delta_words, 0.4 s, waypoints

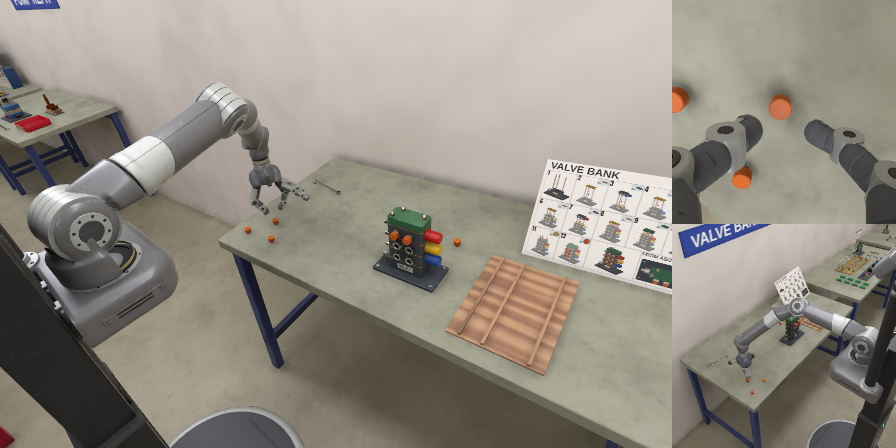R -335 787 1235, 0 100 0, 92 0 38, 33, tips 0 -29 176, 30 125 157, 0 27 178, -30 124 157. Base. Camera 860, -7 59 81, 99 12 0

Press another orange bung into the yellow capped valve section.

R down 6 tipaway 0 close 2t500503500i500500500m500498500r500500500 B500500500
